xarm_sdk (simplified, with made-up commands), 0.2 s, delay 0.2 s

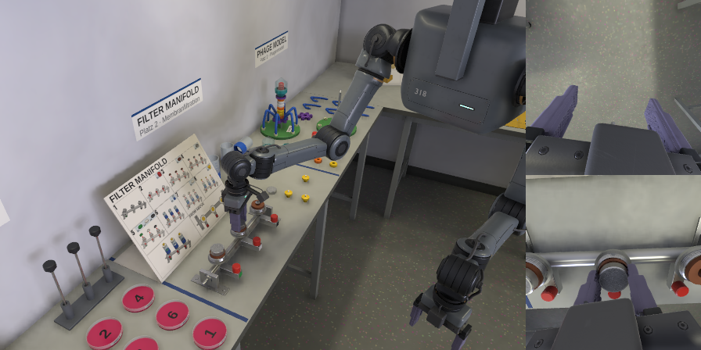R 576 -314 106, 0 0 -100, -86 -51 0, 39. L 438 275 61, 0 0 -100, 0 -100 0, 94. Base. Camera 1116 437 904, -54 -63 -56, -76 65 0
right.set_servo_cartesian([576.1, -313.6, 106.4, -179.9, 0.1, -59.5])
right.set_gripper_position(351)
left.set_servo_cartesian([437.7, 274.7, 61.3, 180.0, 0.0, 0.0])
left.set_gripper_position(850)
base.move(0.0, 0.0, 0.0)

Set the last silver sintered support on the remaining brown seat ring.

right.set_servo_cartesian([576.1, -313.6, 107.8, -179.9, 0.1, -59.5])
right.set_gripper_position(478)
base.move(0.1, 0.0, 0.0)
